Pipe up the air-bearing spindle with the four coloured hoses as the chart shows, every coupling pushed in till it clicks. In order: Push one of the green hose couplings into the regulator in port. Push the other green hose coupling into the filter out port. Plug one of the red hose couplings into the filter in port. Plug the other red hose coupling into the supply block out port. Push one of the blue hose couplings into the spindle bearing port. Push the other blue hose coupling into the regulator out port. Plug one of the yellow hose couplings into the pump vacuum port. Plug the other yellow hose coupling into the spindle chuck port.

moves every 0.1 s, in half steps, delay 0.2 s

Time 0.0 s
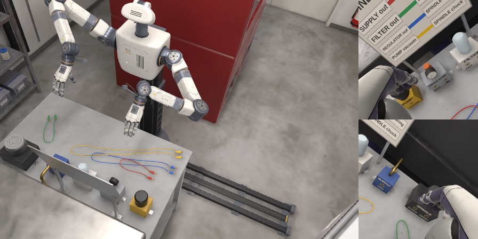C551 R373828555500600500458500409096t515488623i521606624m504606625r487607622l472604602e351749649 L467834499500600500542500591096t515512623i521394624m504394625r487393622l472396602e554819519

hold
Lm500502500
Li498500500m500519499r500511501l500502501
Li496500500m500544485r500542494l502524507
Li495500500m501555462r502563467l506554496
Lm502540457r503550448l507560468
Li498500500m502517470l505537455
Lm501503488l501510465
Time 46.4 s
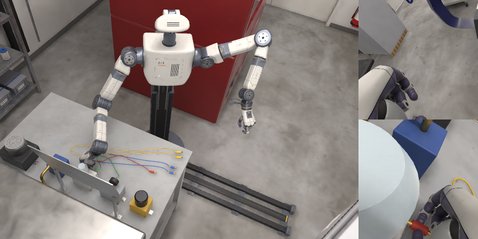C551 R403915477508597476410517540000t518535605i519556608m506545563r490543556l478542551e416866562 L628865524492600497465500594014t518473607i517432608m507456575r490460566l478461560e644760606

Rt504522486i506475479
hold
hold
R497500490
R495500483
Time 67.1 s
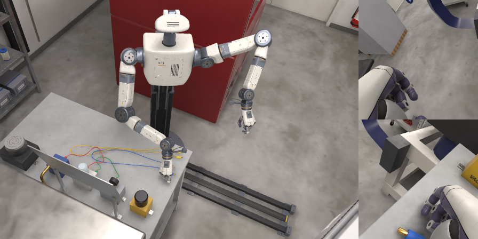C551 R526923472518598498485500401026t516518606i516575607m507543574r490540566l478539560e452868546 L628865524492600497465500594014t518473607i517432608m507456575r490460566l478461560e644760606

Ri501495500
Rt500502500i500495500
Rt500503500i500495500
Rt500504500i500495500
Rt501504500i501495500
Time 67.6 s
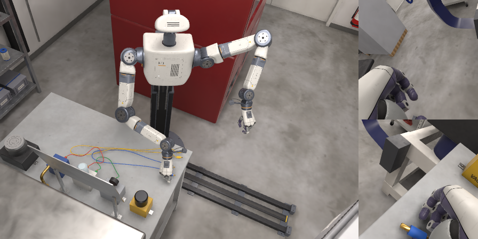C551 R526924473518598498485500401017t517523607i517567608m507543574r490540566l478539560e452868546 L628865524492600497465500594014t518473607i517432608m507456575r490460566l478461560e644760606

Rt501504500i501495500
Rt501504500i501495500
Rt500504500i500495500
Rt500504500i500495500
Rt500504500i500495500
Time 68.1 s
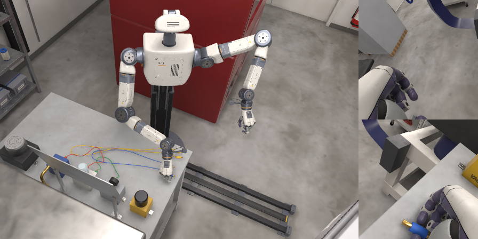C551 R526924473518598498485500401008t518529607i519559608m507543574r490540566l478539560e452868546 L628865524492600497465500594014t518473607i517432608m507456575r490460566l478461560e644760606

Rt500504497i501496497
Rt502514492i503487491m500500498r500500498l501501498
Rt503523485i505480483m500500497r500500497l501501497
Rt503523485i505478482m500500497r500500497
Rt503524485i506476482m500500497r500500497l501500497
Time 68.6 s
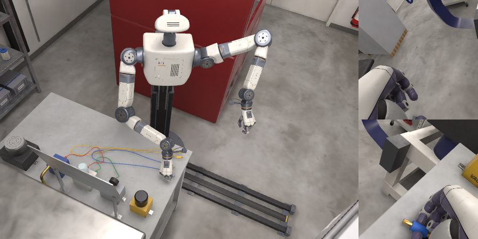C551 R526924473518598498485500401002t518533606i519556607m507543573r490540566l478539559e452868546 L628865524492600497465500594014t518473607i517432608m507456575r490460566l478461560e644760606

Rt503523486m500500497r500500497
R495490502m500500497r500500497l500500498e489496496
R483474507m500500497r500500497l500500498e476494496
R457456514500504500500e448496503
R420442527500510500500i506475481m500500497r500501497l500501498e420498516
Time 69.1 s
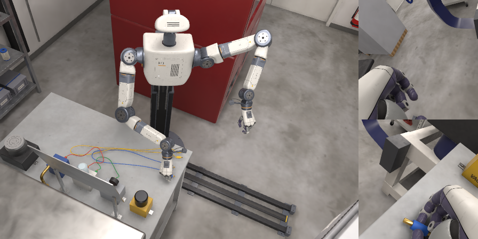C551 R525923473518598498485500401000t518535605i519557608m507543568r490540561l479539555e452868546 L628865524491600497465500594014t518473607i517432608m507456575r490460566l478461560e644760606

R391438538501516498500
R376442545503524497500
R369448547503530497500m500501498r499501499l500501499
R367454546503536497500e404490551
R365458546503538497500e405484553
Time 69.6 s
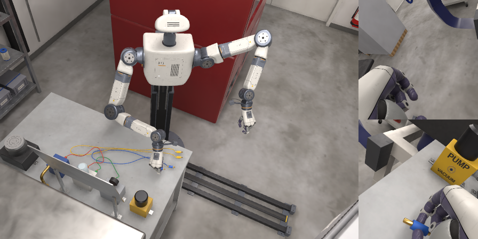C551 R507911479519598496476501403000t518535605i519557608m507543564r490541557l479540552e433868550 L628865524491600497465500594014t518473607i517432608m507456575r490460566l478461560e644760606

R365464546504540495500t503522486i506475480m500501500r500502499l500501499e408480557
R363468547504542495500e410476562
R360472548502542494500e413470565
R363474547501542496500e417462566
R363478547501544496500e418454569
